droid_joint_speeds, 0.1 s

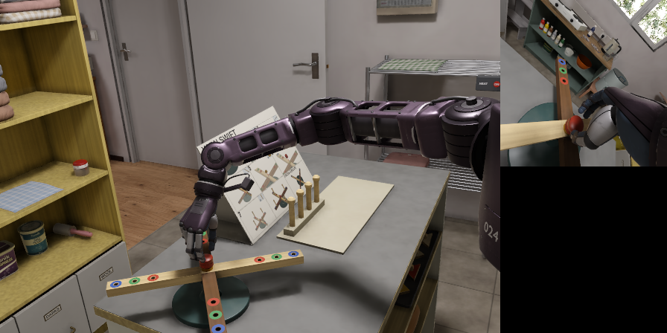R joints 75 66 -88 66 123 -57 -66, 521 -382 132, 0 0 -100, 63 78 0, 30, tips 13 19 104, 20 62 105, 5 61 105, -9 34 55, -18 33 49. Torso joints 740. Base. Camera 532 480 666, -13 -92 -38, -98 17 -7

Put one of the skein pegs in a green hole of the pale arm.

[0.02, 0.69, 0.01, 0.62, -0.20, 0.26, 0.60, 0.75, 0.000, 0.000, 0.000, 0.000, 0.000, 0.000, 0.000, 0.000, 0.000, 0.000, 0.000, 0.000, 0.000, 0.000, 0.000, 0.000, 0.000, 0.000, 0.00]
